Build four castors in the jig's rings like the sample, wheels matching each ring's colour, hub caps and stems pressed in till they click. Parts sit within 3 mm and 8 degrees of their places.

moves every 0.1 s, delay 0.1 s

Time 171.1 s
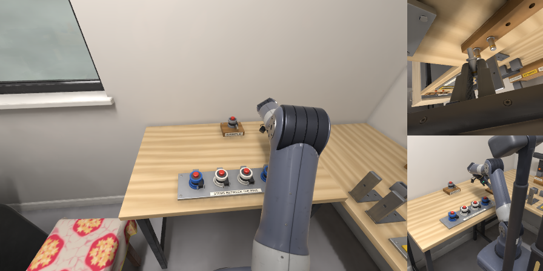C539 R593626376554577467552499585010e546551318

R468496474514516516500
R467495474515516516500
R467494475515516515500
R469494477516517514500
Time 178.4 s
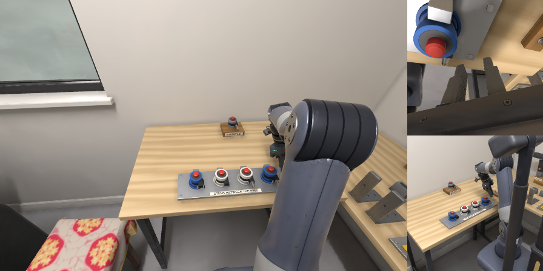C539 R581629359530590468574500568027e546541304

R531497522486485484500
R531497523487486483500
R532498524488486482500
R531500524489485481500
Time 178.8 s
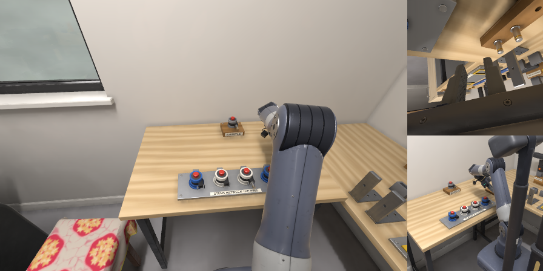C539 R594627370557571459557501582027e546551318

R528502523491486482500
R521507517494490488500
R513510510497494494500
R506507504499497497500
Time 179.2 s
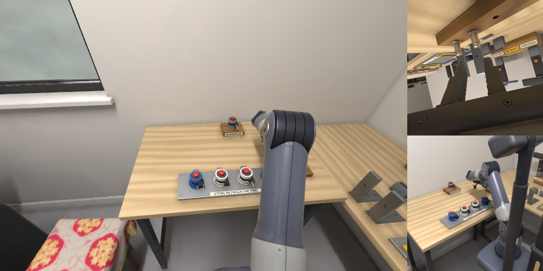C539 R605629380579550464542500591027e547560328

hold
hold
hold
hold
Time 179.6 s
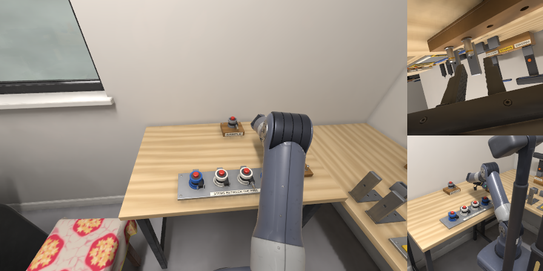C539 R607631381581547465539500592027e547562329

hold
R500499498
hold
R500499498
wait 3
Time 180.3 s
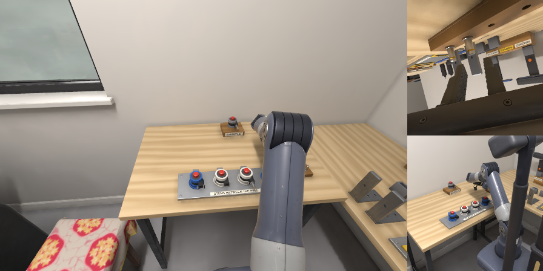C539 R607630381581547465539500592027e547561329

R502504498
R504508497
R505512497
R505513497
R503512497
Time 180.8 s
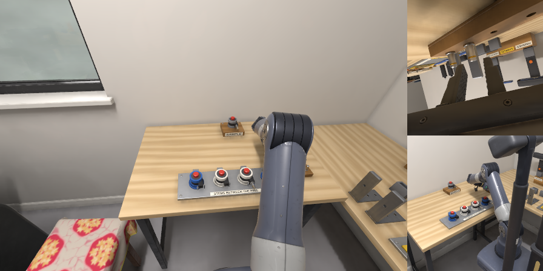C539 R608634380581547465539500592027e548562330

R501509498500500500473
R500505499
hold
hold
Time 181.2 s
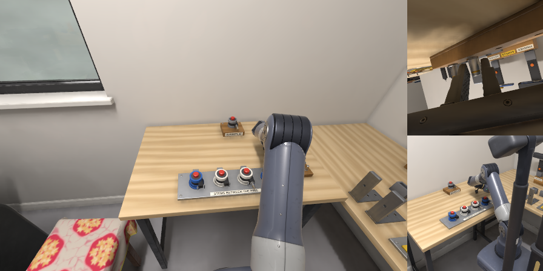C539 R609638380581547465539500592015e549564331

hold
hold
R500498499
R500491499
R498483499501501501500
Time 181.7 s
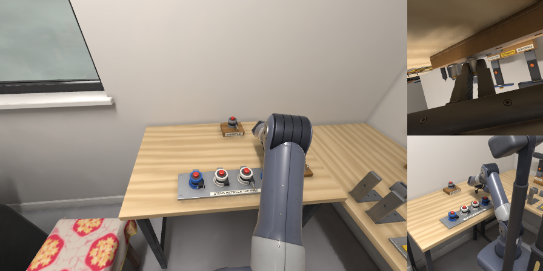C539 R609638380581547465539500592010e549564331

R492477495503504505500
R482474490505507509500
R470477483508511514500
R459485478510513517500
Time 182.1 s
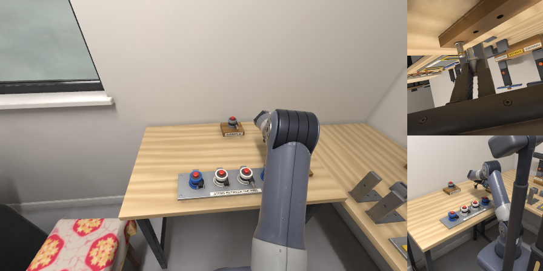C539 R604628377573557462546499589010e547558326

R453489475512514518500
R452491475512515518500
R452492475514516517500
R452493476515515516500
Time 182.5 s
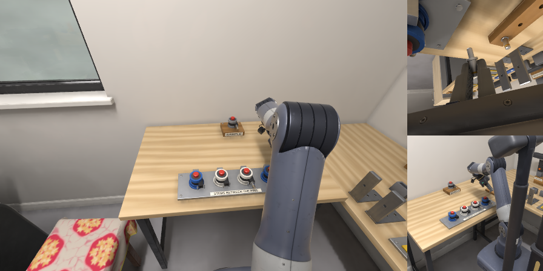C539 R584623366547580462563499577010e544547313

R452492476516515516500
R451491477516515516500
R452490478517515514500
R453490479518515513500
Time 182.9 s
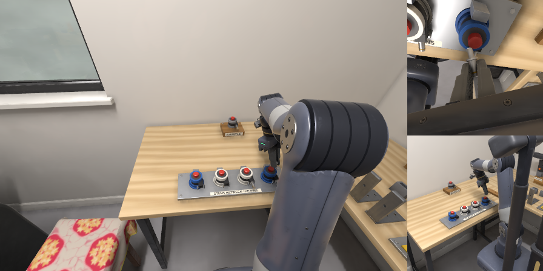C539 R563620356520595475579499562010e541537295

R453490479519515512500
R454490480519515511500
R454489480520515510500
R455490480520514509500
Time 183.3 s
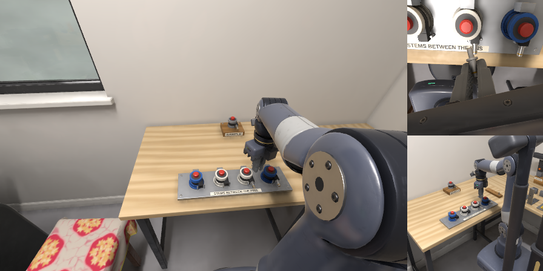C539 R543616347500600501591499542010e536531270

R456497481520514507500
R458506482521514506500
R468519487520513505500
R481528493517512504500
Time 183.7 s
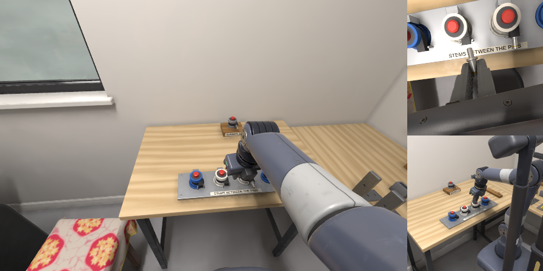C539 R525616339494594533597499522010e537533244

R491527497512508503500
R497520499506503502500
R500510500502501501500
hold
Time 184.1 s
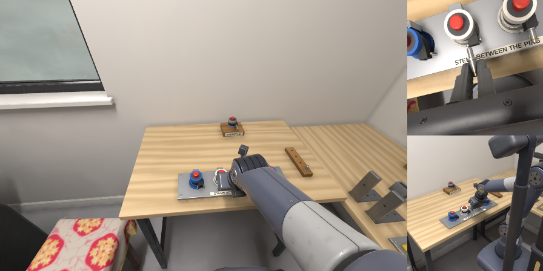C539 R521626337494588546599500513010e541534238

R501500500
hold
R500501501
R500506501
R501512501500500499500
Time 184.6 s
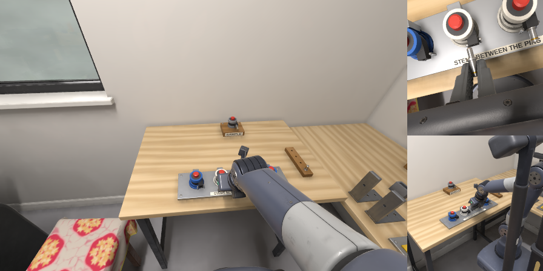C539 R521627338494588547599501512010e541534239

R501518501
R501521502
R501521502
R500518503
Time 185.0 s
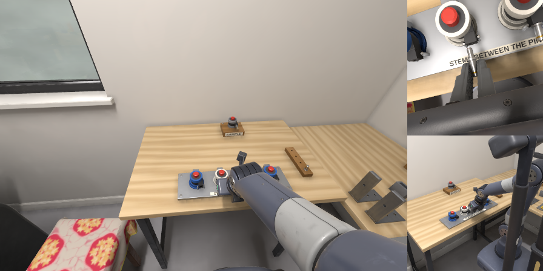C539 R521634338495588547599500512010e540532245

R500512504
R500507506
R500503507
R500500506
